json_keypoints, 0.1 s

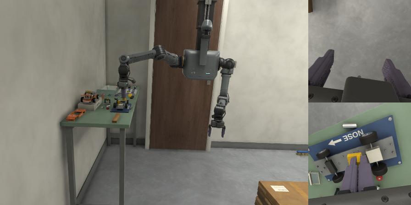R 444 -648 959, -10 0 -100, 99 -10 -10, 5. L 451 108 683, 0 0 -100, 0 -100 0, 94. Base. Camera 2021 -332 1325, -97 -4 -25, -6 100 5
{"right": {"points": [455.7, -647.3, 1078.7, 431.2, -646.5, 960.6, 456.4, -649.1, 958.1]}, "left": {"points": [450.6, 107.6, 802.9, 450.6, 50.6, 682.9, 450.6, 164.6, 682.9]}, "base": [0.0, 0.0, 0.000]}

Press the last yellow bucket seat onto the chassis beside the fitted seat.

{"right": {"points": [450.8, -650.3, 1063.6, 427.9, -651.5, 945.4, 448.0, -650.2, 943.2]}, "left": {"points": [450.4, 107.9, 802.7, 450.4, 50.9, 682.7, 450.4, 164.9, 682.7]}}
